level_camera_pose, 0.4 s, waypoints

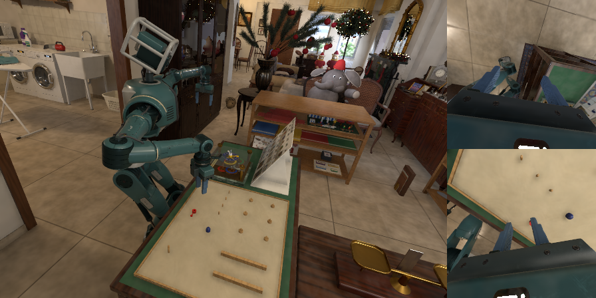R -41 611 780, 1 100 0, 58 0 -81, 38. L -92 474 1522, 0 100 -1, 95 0 -31, 86. Base. Camera 714, 4 47 88, 100 -9 0
R490653445501600500558500419038 L477619630500600499595500469086 B500500500

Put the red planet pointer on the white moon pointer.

R485663433501600499574499433038
